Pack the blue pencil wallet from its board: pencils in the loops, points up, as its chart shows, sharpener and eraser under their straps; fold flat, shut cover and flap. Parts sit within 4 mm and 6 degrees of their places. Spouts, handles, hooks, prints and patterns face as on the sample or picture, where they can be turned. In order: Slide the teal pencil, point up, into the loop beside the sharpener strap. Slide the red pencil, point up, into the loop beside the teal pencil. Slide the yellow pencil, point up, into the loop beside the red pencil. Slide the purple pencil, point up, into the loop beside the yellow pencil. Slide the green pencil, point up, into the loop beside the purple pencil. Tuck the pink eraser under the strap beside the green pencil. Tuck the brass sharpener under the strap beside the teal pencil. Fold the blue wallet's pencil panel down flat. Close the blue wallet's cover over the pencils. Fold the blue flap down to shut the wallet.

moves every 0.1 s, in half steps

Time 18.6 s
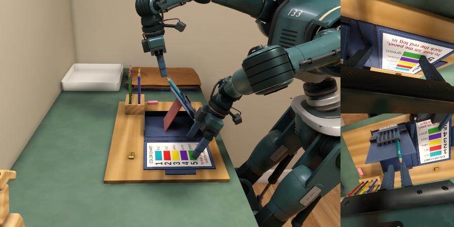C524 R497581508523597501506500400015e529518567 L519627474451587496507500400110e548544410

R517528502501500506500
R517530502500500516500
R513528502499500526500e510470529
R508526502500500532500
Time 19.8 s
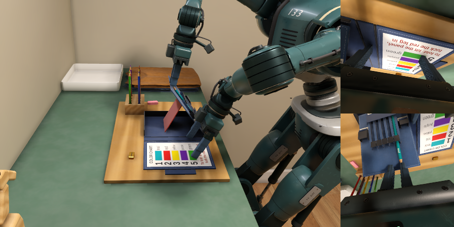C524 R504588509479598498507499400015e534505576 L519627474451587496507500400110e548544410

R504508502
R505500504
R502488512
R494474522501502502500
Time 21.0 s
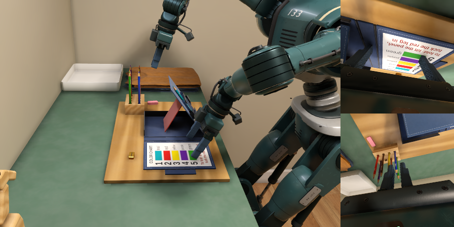C524 R486582541469595498506500400015e541505601 L519627474451587496507500400110e548544410

R445500584500500509500e516528556
R448504578500500509500e513534550
R458516563499500507500e508528534
R471530542500500504500
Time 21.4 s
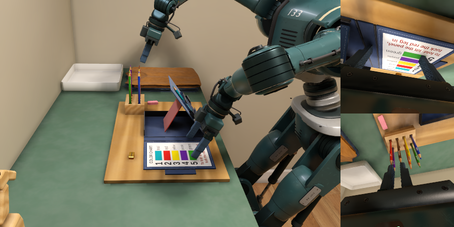C524 R475583558463593498507500400015e544511612 L519627474451587496507500400110e548544410

R483542523e495530512
R492548507501500502500e492538509
R497546502
R497536499
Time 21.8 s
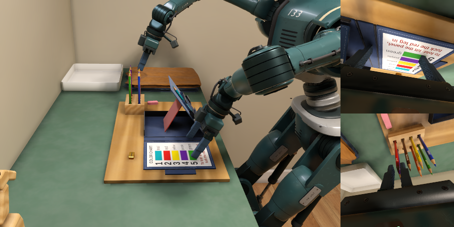C524 R473593561462592498507501400015e542518614 L519627474451587496507500400110e548544410

R497522499
R499514498
R500508500
hold
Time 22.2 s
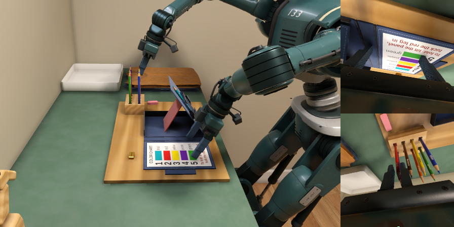C524 R473596560462592498507501400015e542520613 L519627474451587496507500400110e548544410

hold
hold
R497500499500500500485
hold
hold
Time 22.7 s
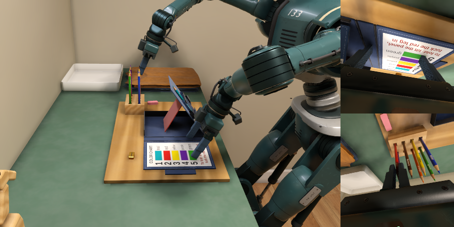C524 R473596561462592498507501400007e542520613 L519627474451587496507500400110e548544410

hold
hold
hold
R498496501
R498488501
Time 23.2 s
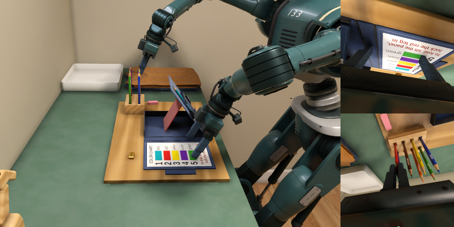C524 R473595561461592498507501400007e542519613 L519627474451587496507500400110e548544410

R500472500
R502454499
R506442499501500493500
R514438497501500486500
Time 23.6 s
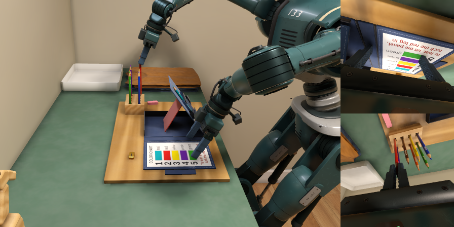C524 R474584561465593498506501400007e544516614 L519627474451587496507500400110e548544410

R527442487502500478500
R542448474502500471500
R555454455503500469500
R564460438502500467500e487470457
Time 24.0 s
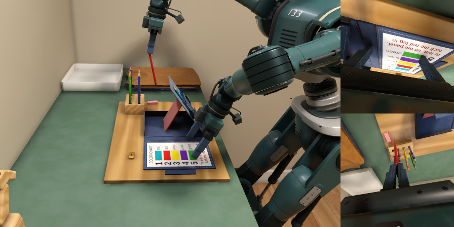C524 R485573553484599500506501400007e543511610 L519627474451587496507500400110e548544410

R568464429502500467500e485472449 L501514497
R567466423503500469500e483480445
R553474419502500471500e478488437
R535482411501500477500e475494427
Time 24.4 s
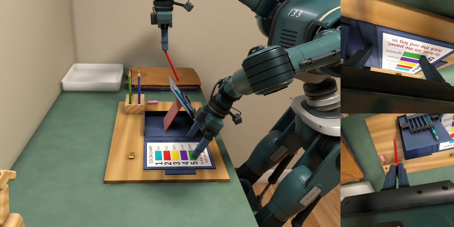C524 R497567539504600501506501400007e539506598 L519627474451587496507500400110e548544410

R515494404499500482500e470504416
R496504401499500487500e472512406
R484512408501500490500
R479516422501500493500
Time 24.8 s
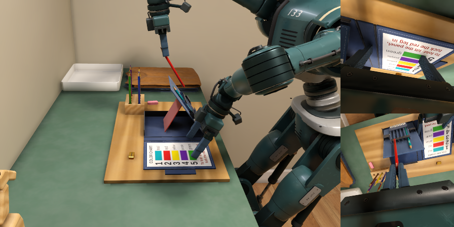C524 R497566518516599502506501400007e533508577 L519627474451587496507500400110e548544410

R481516442499500494500
R485514465500500496500
R488510484
hold
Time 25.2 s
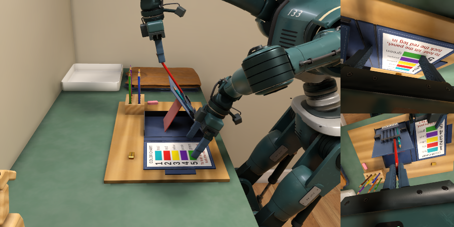C524 R494569509519598502506501400007e531513566 L519627474451587496507500400110e548544410

R497502499
hold
R497500499499500498500
hold
hold
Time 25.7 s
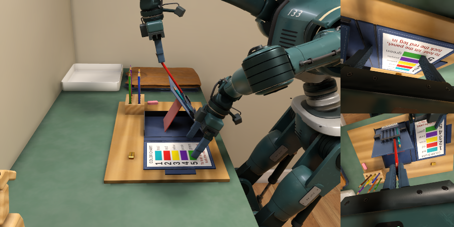C524 R494569509520598501506500400007e531513566 L519627474451587496507500400110e548544410

R497506499
R496510500
R497516502
R497518502
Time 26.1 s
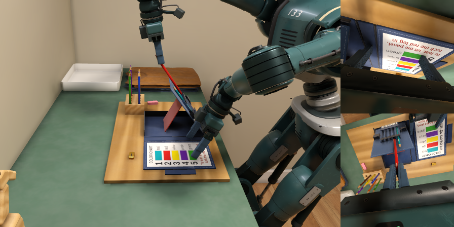C524 R494571509520598501506500400007e531514566 L519627474451587496507500400110e548544410

R501518502
R504518500
R509518500
R512520500
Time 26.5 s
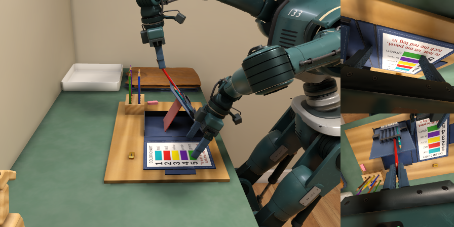C524 R495575509520598501506500400007e530515568 L519627474451587496507500400110e548544410

R513522502
R515528503
R519532501502500499500
R523534501
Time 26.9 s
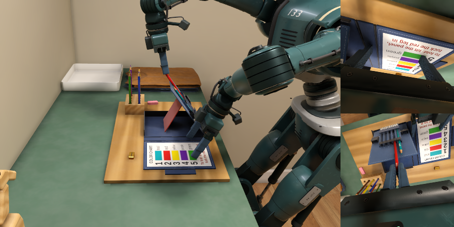C524 R498579510519598501506500400007e530516570 L519627474451587496507500400110e548544410

R523536501
R520534503501500497500e499504505
R514526501
R510516501
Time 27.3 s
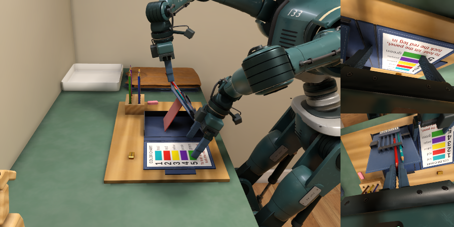C524 R503586510520598501506500400007e529517572 L519627474451587496507500400110e548544410

hold
R503504501
hold
hold
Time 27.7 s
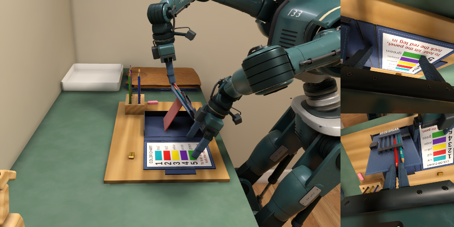C524 R503586510519598501506500400007e529517573 L519627474451587496507500400110e548544410

R500502500501500497510
R500502500501500497508
hold
R497500499
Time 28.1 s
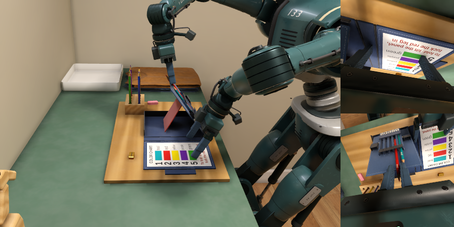C524 R504587510520598501506500400015e529517573 L519627474451587496507500400110e548544410

R495498499
R487490498
R476480498501500497500
R469472497
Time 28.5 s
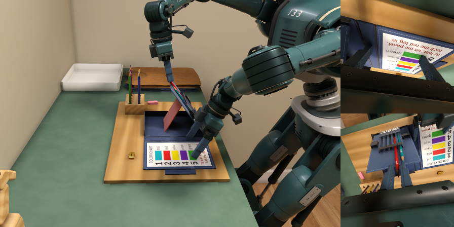C524 R502585510521598501506500400015e529517571 L519627474451587496507500400110e548544410

R469470499501500497500
R476478502
R482488505499500498500
R492498509
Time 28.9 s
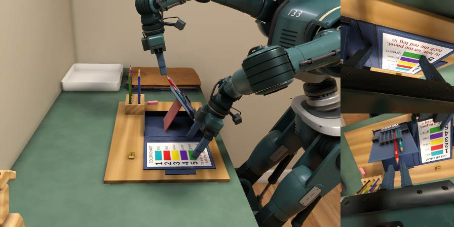C524 R496579510522597502506500400015e529517568 L519627474451587496507500400110e548544410

R498504513
R506512510
R512520505
R517526502500500504500
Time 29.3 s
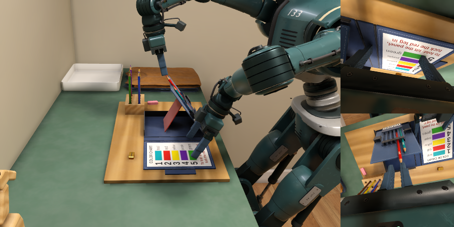C524 R497581512523597501506500400015e529518571 L519627474451587496507500400110e548544410

R517530502500500512500
R513528502500500521500
R510526501501500530500
R508526502499500535500e516462523
